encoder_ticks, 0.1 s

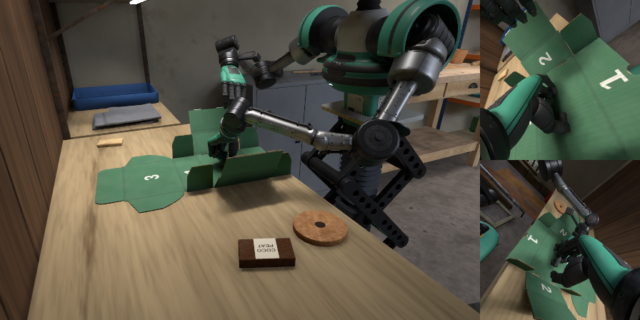R joints 38 47 -28 120 84 -80 -41, 415 -107 984, 15 7 -99, 2 100 8, 34, tips 15 23 124, 21 70 125, 4 73 125, -12 75 122, -27 75 109. L joints 42 20 -43 88 64 -77 -44, 477 0 838, 0 0 -100, -10 100 0, 27, tips 16 -18 106, 16 -76 107, 6 -44 74, -9 -40 66, -21 -39 59. Torso joints 276. Base. Camera 740 833 1241, -31 -86 -40, -94 34 -1
2486,2578,1724,3412,3008,1136,1578,34,15,23,124,21,70,125,4,73,125,-12,75,122,-27,75,109,2524,2270,1562,3047,2773,1177,1542,27,16,-18,106,16,-76,107,6,-44,74,-9,-40,66,-21,-39,59,276,0,0,2048

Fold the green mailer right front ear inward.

2434,2618,1742,3471,2991,1166,1575,30,15,25,124,21,67,125,4,69,125,-12,71,122,-27,72,109,2515,2264,1558,3021,2771,1196,1520,27,16,-18,106,16,-76,107,6,-44,75,-9,-40,67,-21,-39,59,275,0,0,2048
